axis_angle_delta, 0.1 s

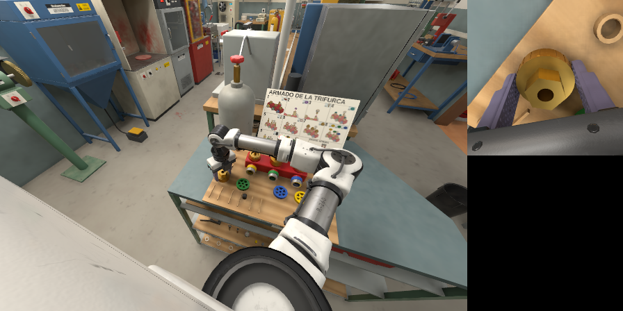R 615 247 27, 0 -1 -100, 86 -51 0, 58. Base. Camera 244 32 598, 63 28 -72, 40 -92 0

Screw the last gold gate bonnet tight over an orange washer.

position: 0.2 -0.1 1.1; rotation: 0.00 -0.01 1.00 2.5; gripper: 5.1
base: 0.0 0.0 0.0
